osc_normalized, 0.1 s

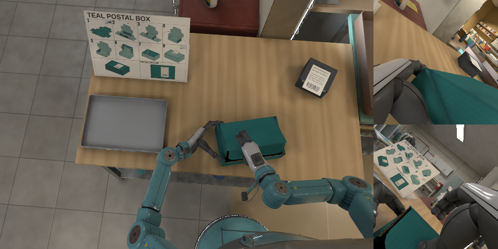R 441 50 148, 51 13 -85, 82 22 52, 52, tips 14 13 124, 21 80 125, 4 80 125. L 486 104 67, -22 -95 -21, -96 18 23, 96, tips 15 28 114, 21 -122 114, 4 -124 115. Base. Camera 183 267 1249, 31 -3 -95, -8 -100 0

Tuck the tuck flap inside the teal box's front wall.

[0.000, 0.000, 0.000, 0.000, 0.000, 0.000, 0.24, 0.000, 0.000, 0.000, 0.000, 0.000, 0.000, 0.000, 0.000, 0.000, 0.000, 0.000, 0.000, 0.000, 0.000, 0.000, -1.00, 0.000, 0.000, 0.000, 0.000, 0.000, 0.000, 0.000, 0.000, 0.000, 0.000, 0.000, 0.000]
